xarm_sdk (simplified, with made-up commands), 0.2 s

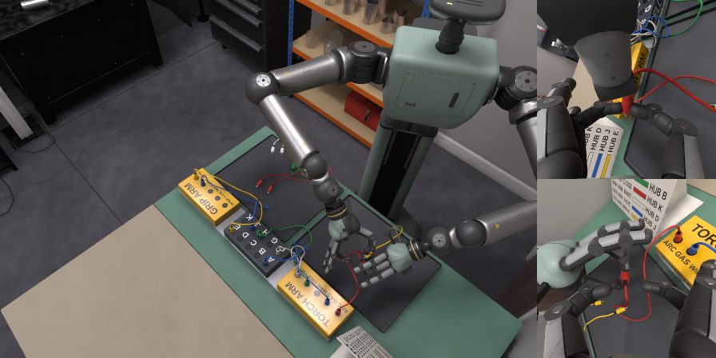R 609 -111 162, 43 58 -69, 49 -79 -36, 36, tips 0 -28 129, 23 101 131, 0 26 131, -23 103 129. L 625 -89 128, 37 -77 -52, -69 14 -71, 6, tips 0 13 128, 23 -77 145, 0 -11 130, -23 -77 145. Base. Camera 1177 -205 1271, -56 -18 -81, -29 96 -1
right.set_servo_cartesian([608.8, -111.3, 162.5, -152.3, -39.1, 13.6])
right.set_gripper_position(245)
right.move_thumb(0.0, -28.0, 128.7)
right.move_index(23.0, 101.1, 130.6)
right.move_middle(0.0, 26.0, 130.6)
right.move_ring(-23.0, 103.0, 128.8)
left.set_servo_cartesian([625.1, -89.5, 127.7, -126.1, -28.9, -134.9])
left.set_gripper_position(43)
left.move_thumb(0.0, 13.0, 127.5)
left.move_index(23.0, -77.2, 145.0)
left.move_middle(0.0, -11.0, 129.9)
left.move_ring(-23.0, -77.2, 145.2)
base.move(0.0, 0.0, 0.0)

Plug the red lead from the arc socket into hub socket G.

right.set_servo_cartesian([609.9, -109.0, 158.6, -152.1, -39.1, 13.2])
right.move_thumb(0.0, -27.9, 128.7)
right.move_index(23.0, 103.2, 128.5)
right.move_middle(0.0, 26.5, 130.8)
right.move_ring(-23.0, 103.6, 128.7)
left.set_servo_cartesian([625.2, -91.8, 129.5, -125.0, -30.1, -134.8])
left.set_gripper_position(0)
left.move_thumb(0.0, 2.0, 120.5)
left.move_index(23.0, -75.2, 146.5)
left.move_middle(0.0, 8.5, 116.9)
left.move_ring(-23.0, -75.2, 145.7)
